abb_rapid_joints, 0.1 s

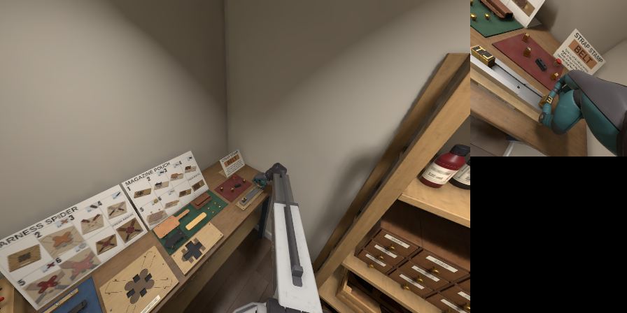R joints 28 83 192 35 -66 -69, 725 -244 849, 0 0 -100, 86 52 0, 0, tips 18 34 104, 19 60 104, 7 32 70, -8 28 64, -17 31 56. Torso joints 630. Base. Camera 38 143 1628, 79 -25 -56, -30 -95 0
MoveAbsJ [28.2,83.0,191.7,34.6,-66.3,-68.9], vmax, fine, tool0;
g_MoveTo 0.0;
Set_thumb [18.2,34.2,104.3];
Set_index [18.7,60.0,103.9];
Set_middle [6.6,32.4,69.9];
Set_ring [-8.3,28.4,64.3];
Set_little [-17.2,30.8,56.2];
Set_torso [630.0];
Set_base [0.0,0.0,0.0];

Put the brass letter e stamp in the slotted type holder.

MoveAbsJ [27.7,83.2,200.3,32.5,-68.0,-66.9], vmax, fine, tool0;
Set_thumb [18.8,40.9,99.5];
Set_index [20.7,51.3,99.9];
Set_middle [6.6,32.5,69.9];
Set_ring [-8.7,28.6,63.0];
Set_little [-16.6,30.8,56.7];
